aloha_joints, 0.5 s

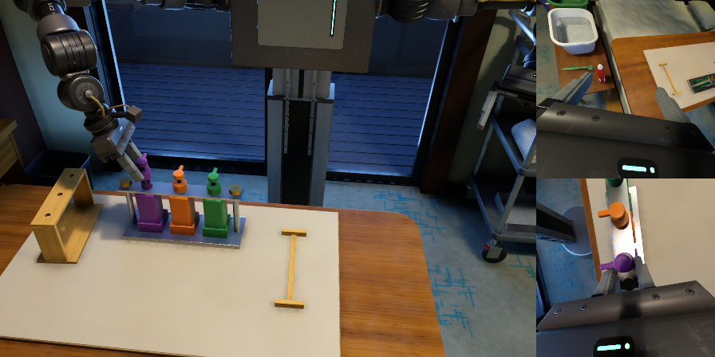R joints 108 57 -122 106 -53 22 -133, 483 -325 187, -3 42 -91, 100 8 0, 31. L joints 58 93 -45 129 -50 -1 -75, 480 428 347, 69 -34 -64, -42 -91 3, 110. Torso joints 783. Base. Camera 1289 56 820, -79 -9 -61, -12 99 1
[1.021, 1.628, -0.788, 2.246, -0.870, -0.012, -1.306, 1.00, 1.882, 0.992, -2.131, 1.853, -0.924, 0.391, -2.324, 0.28, 0.783, 0.000, 0.000, 0.000]

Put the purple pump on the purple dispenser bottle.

[1.021, 1.628, -0.789, 2.245, -0.869, -0.012, -1.306, 1.00, 1.856, 0.991, -2.134, 1.848, -0.907, 0.373, -2.333, 0.19, 0.783, 0.000, 0.000, 0.000]
